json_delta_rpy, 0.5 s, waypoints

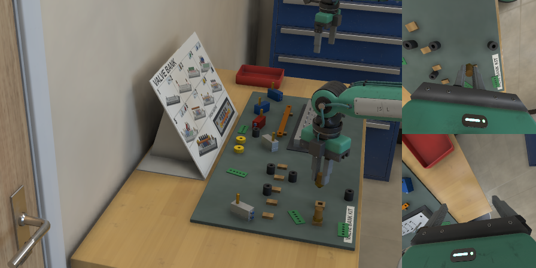R 703 -51 152, 0 0 -100, 0 -100 0, 110. L 376 668 76, 0 -1 -100, -99 14 0, 17. Base. Camera -93 1880 837, 50 -74 -46, -82 -57 2

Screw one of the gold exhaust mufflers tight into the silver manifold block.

{"right": {"position": {"x": 0.3, "y": -0.1, "z": -0.3}}, "left": {"position": {"x": 113.9, "y": -161.6, "z": 10.6}, "rotation": {"roll": 0.1, "pitch": 0.3, "yaw": 28.4}, "grip": 0.00}}
